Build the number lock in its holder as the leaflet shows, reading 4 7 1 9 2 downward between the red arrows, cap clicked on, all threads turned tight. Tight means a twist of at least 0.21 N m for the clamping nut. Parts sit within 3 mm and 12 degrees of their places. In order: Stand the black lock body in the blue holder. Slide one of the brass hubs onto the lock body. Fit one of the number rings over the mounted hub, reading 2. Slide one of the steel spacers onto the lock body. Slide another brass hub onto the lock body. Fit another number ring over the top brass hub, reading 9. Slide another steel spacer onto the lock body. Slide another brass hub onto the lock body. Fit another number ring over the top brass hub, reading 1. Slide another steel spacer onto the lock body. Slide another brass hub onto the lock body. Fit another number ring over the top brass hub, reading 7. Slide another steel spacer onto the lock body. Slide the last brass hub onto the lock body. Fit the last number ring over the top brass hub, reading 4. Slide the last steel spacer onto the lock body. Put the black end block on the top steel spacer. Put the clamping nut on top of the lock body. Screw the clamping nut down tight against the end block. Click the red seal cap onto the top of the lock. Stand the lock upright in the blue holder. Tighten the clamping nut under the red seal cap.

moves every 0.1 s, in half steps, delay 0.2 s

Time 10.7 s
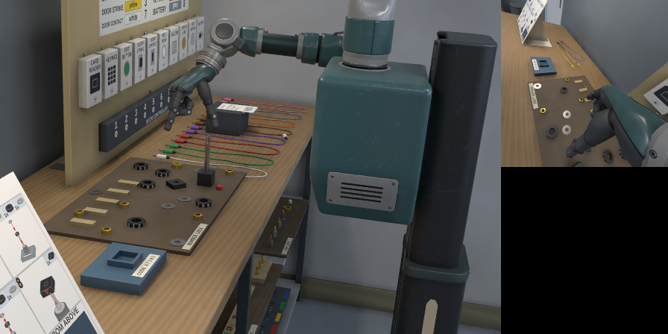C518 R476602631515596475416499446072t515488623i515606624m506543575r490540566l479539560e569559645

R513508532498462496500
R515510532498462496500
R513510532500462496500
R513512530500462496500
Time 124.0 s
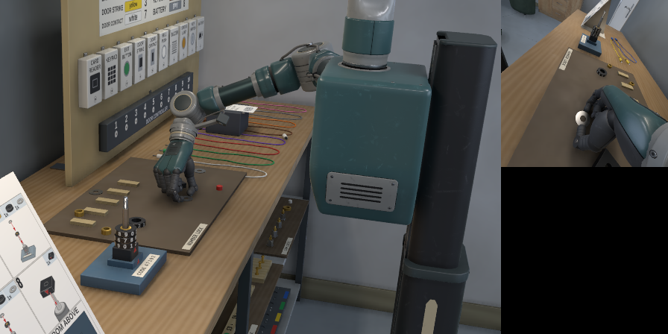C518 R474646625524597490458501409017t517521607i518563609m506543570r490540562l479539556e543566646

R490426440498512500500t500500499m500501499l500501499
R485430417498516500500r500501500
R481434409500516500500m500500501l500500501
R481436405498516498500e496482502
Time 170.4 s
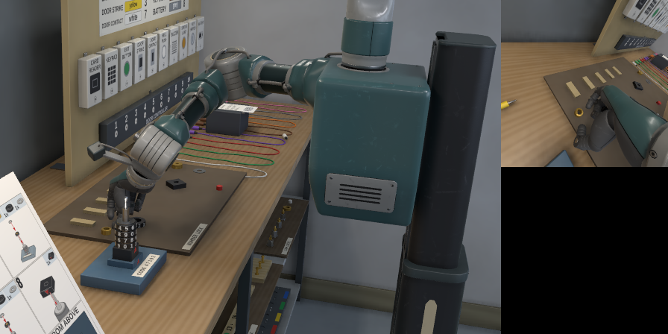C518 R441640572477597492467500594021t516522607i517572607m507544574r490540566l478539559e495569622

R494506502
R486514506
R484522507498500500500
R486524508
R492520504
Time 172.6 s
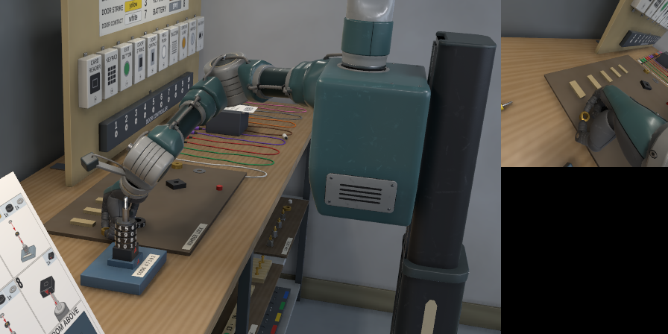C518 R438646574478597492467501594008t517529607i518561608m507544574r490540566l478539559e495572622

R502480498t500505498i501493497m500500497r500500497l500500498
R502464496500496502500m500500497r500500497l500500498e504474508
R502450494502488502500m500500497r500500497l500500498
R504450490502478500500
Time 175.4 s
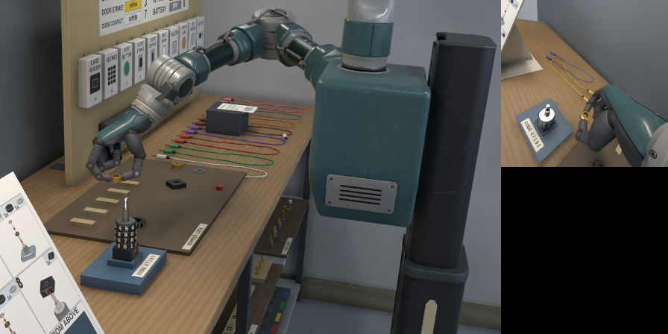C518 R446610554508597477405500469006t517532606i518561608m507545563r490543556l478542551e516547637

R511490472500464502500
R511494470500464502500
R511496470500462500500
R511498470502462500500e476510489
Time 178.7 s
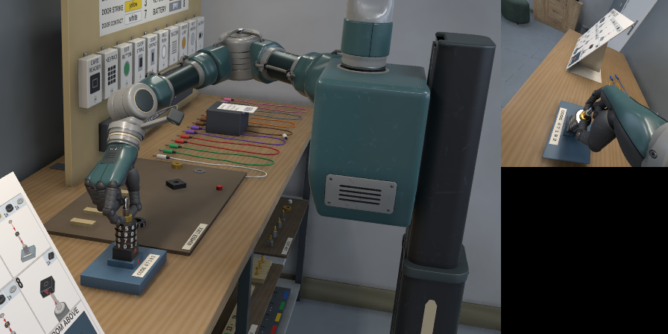C518 R454623537522597490458500409006t517531606i519561608m507545563r490543556l478542551e500559628

Rt500499500i500499500
Ri500501500
Rt500498500i500502500
Rt500497500i500502500
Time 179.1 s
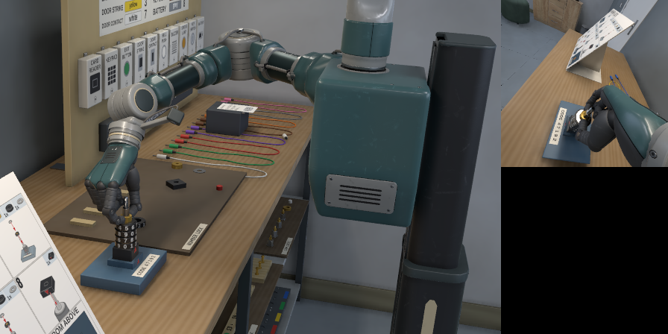C518 R454623537522597490458500409007t517531606i518562608m507545563r490543556l478542551e500559628

Rt500496501i500503500
Rt499491500i499510499m500499504r500500503l500499503
Rt498485501i498516499m500498507r500499504
Rt496484502i497516499m500498507r500498507l501498506
Rt499493500i498507500m499500506
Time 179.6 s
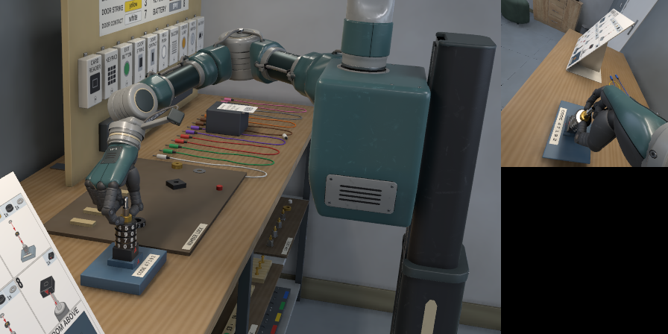C518 R454623537522597490458500409015t517526606i518567608m507545564r490542557l478541552e500559628

Rt500500499i499500500m499501504r500500503l500500503
Rt501503499r500500502l500500502
Rr500500502l500500502
R500496498m500500501
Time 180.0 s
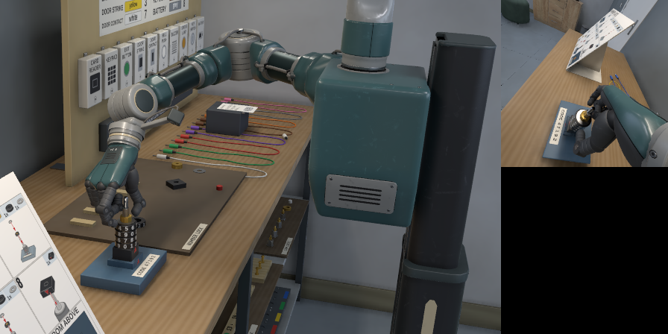C518 R454623537522597490458500409033t515514607i516580607m506543573r490541563l479539557e500559628

R500484498r500500502
R502464498500502500500
R502444506500506498500
R501428520498514496500
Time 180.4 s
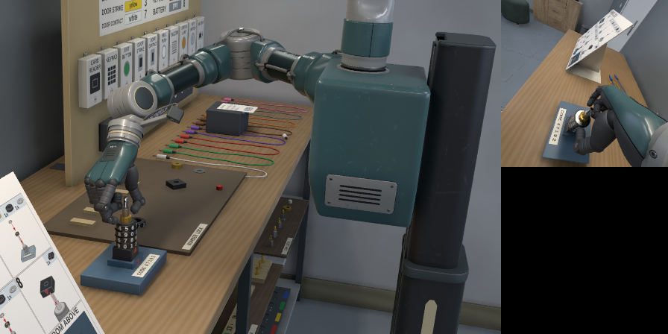C518 R454621537522597490458500409031t515515607i516579607m506544574r490541566l478539559e500559628

R501442546496518494500e543480529
R500486578496520494500e563500542
R497524600496518496500e571520544
R497540606496518496500e565528536
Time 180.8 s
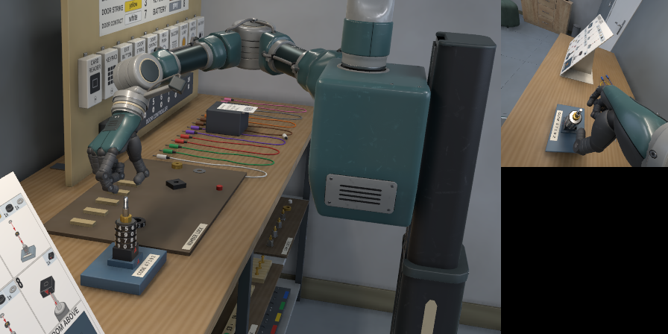C518 R454610546524596485448500415031t515515607i516579607m506544574r490541566l479539559e509554634

R497544600498516494500
R499552594498516494500
R499560588498516496500
R499566582498518496500
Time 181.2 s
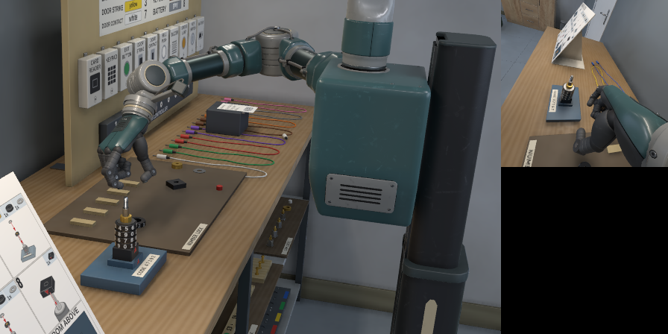C518 R453618565525595481439500421031t515515607i516579607m506544574r490541566l479539559e520558639

R498570574498516498500e528522509
R498572568498516498500
R498564556498514498500
R501548542498510498500
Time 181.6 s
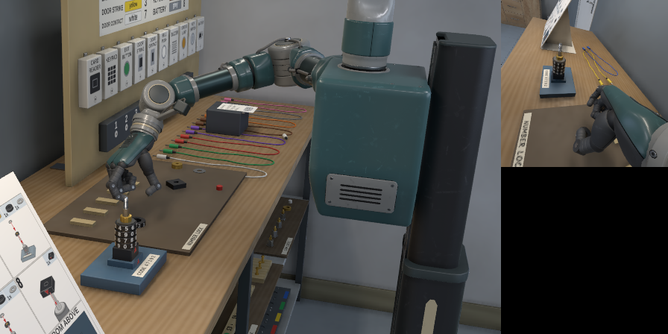C518 R453632582525593475430500429031t515515607i516579607m506544574r490541566l479539559e528564643

R501528524
R502510508500502500500
hold
hold
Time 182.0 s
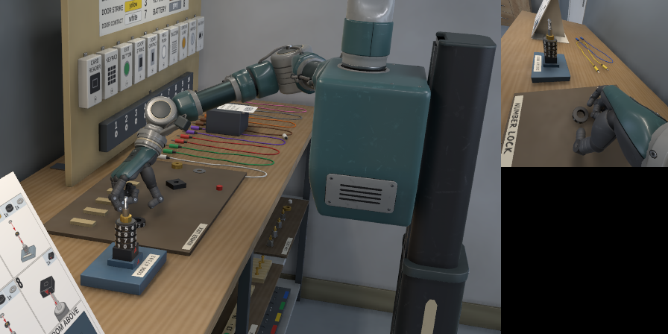C518 R453641590525593472426500433031t515515607i516579607m506544574r490541566l479539559e531568643

hold
R498506488
R497512480
R497520478
R499524480
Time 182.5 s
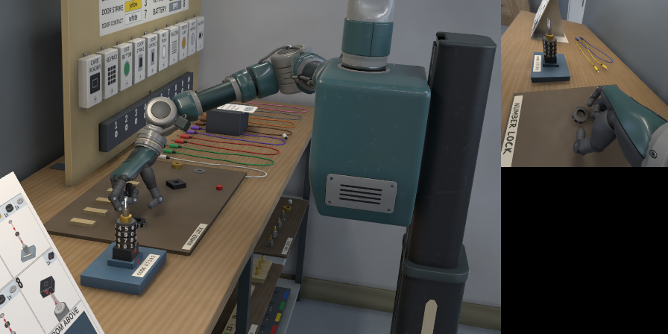C518 R453641589525593472426500433031t515515607i516579607m506544574r490541566l479539559e530568643

R500522488
R500516494
hold
hold
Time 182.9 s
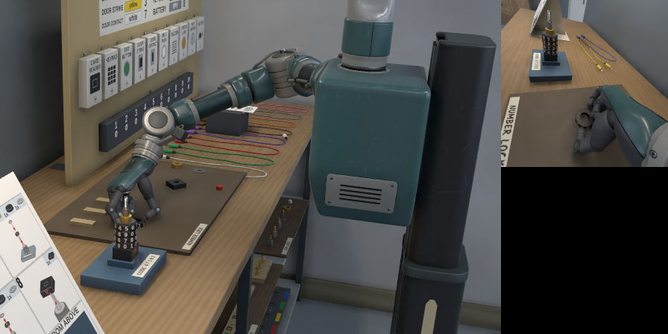C518 R453646586525593472426500433031t515515607i516579607m506544574r490541566l479539559e528570642

hold
Rt501505499i501494500
Rt501511499i501489500
Rt501512499i501488500
Rt500509500i501488500
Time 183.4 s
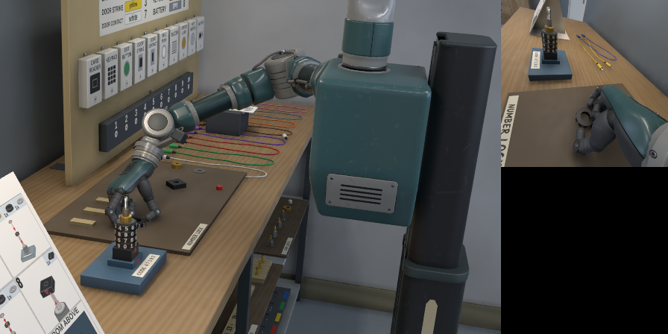C518 R452646586525593472426500433029t516516607i516577607m506544574r490541566l479539559e527571642

Rt499498500i500499499r500500499
Rt500500498i501497497m500500498r500500498l500500499
Rt500504498i501495496m500500497r500500497l501500497
Rm500500497r500500497
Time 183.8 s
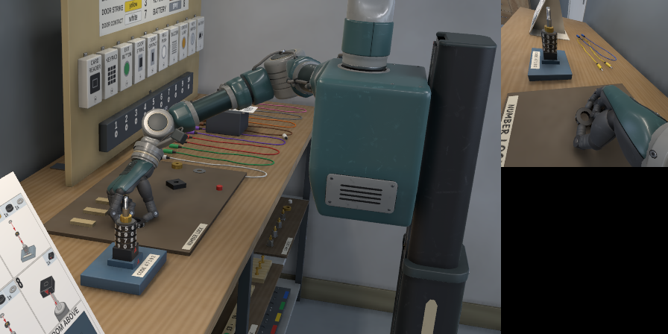C518 R452646585525593472426500433021t517521607i517570608m506544574r490541566l479539559e527571642

R502492498t500506499i501494499m500500497r500500497l501501497
R502480498m500500497r500500497
R502460492500502500500m501500497r499500497l500500498
R503438482500504500500i501493498m501500497r499500497l500500498e506472504
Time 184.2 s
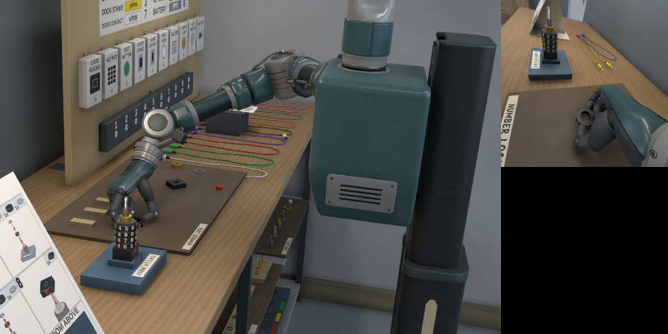C518 R452646586525593472426500433020t517522606i517570607m506544571r491541562l479540556e527571642

R503422464500506500500e506466504
R504412446500510500500m500500497r500501497l500501498e506464504
R506412432500512500500e500466502
R506414428498514500500m500500497l500501498e496464498
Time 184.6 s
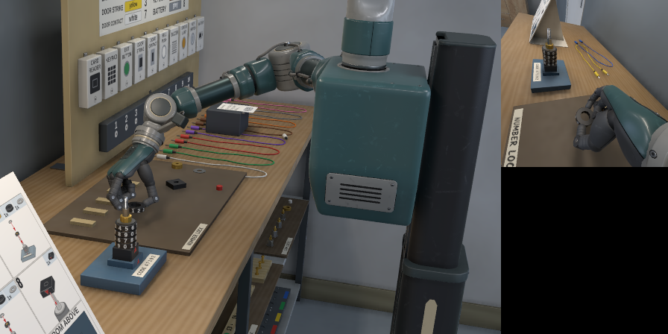C518 R452635582524593472424500435020t517522607i517570608m507544567r490540559l479540554e529565643

R507422420498514498500
R507430412498514498500m500501498r500501499
R507442404500514498500
R509458402500514498500
